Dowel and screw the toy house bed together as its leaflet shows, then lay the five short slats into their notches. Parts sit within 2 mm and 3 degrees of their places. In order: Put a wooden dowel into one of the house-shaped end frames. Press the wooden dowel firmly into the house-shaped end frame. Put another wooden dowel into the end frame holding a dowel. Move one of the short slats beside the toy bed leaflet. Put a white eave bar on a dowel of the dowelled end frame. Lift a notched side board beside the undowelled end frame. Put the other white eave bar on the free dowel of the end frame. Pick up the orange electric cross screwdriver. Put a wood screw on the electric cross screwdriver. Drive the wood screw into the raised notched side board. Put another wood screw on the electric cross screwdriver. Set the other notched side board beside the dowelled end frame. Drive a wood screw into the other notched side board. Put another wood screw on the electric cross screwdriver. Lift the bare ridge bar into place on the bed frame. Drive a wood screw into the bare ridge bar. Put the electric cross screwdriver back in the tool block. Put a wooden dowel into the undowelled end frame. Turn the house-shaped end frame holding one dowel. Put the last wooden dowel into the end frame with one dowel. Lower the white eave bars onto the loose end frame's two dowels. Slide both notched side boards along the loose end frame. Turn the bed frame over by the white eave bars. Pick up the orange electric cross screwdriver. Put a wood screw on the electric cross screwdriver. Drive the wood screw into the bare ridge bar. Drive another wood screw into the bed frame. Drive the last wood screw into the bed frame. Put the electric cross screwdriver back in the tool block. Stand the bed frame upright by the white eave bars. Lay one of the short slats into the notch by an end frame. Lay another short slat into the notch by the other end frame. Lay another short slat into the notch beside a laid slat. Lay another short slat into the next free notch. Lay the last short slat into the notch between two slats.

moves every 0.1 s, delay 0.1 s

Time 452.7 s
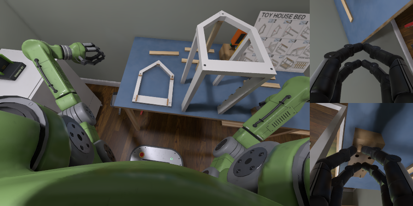C564 R641639308533594506482500598006t519485647i518508647m482507647r482493647e570614258 L429616384561557555458582461000t518509646i518496647m482494646r482507646e432601287

Rt500504499i500495498m500495498r500506498
Ri500496498r500504498
hold
hold
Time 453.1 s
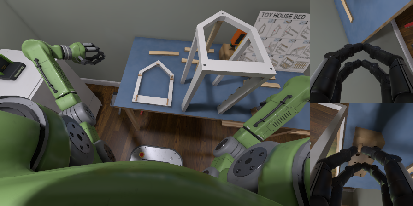C564 R641638308533594506482500598004t519487646i518507646m482506646r482494646e570614258 L429616384561557555458582461000t518509646i518496647m482494646r482507646e432601287

R500497500
R500495499
hold
R500499499
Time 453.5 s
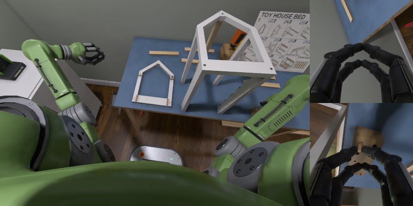C564 R641637308533594506482500598004t519487646i518507646m482506646r482493646e570613258 L429616384561557555458582461000t518509646i518496647m482494646r482507646e432601287

hold
hold
hold
R500499500
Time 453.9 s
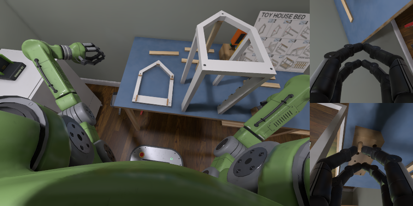C564 R641637308533594506482500598004t519487646i518507646m482506646r482493646e570613258 L429616384561557555458582461000t518509646i518496647m482494646r482507646e432601287

R500498501
R500496501
R500494500
R500493499
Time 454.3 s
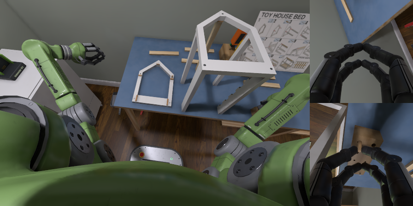C564 R641636308533594506482500598004t519487646i518507646m482506646r482493646e570612259 L429616384561557555458582461000t518509646i518496647m482494646r482507646e432601287

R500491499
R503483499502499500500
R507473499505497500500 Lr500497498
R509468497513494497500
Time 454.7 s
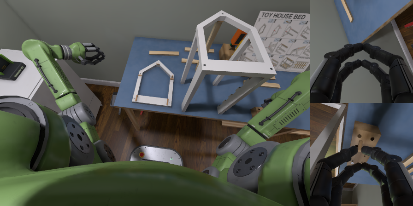C564 R643629308533594510480497598004t519487646i518507646m482506646r482493646e572609259 L429616384561557555458582461000t518509646i518496647m482494646r482507646e432601287

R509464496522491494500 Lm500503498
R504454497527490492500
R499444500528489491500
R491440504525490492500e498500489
